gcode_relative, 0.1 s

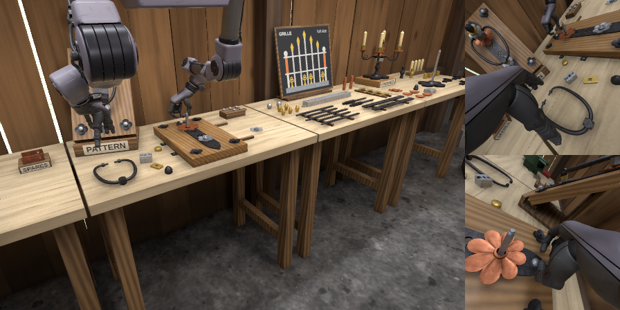R 443 -153 886, 0 6 -100, 25 97 6, 7, tips 16 31 108, 22 62 110, 5 43 74, -11 40 66, -27 37 59. L 160 220 974, 0 0 -100, -88 48 0, 96, tips 15 12 123, 26 -105 124, 5 -106 125, -16 -106 122, -40 -102 103. Base. Camera -821 331 1323, 77 -47 -43, -53 -85 -3

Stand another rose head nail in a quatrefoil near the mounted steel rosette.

T1 G91 G1 X1.8 Y-13.2 Z3.1 A0.0 B0.0 C-4.3 S8.2
T1 M100 (thumb) 0.0 -2.0 0.0
T1 M100 (index) 0.5 2.5 -0.1
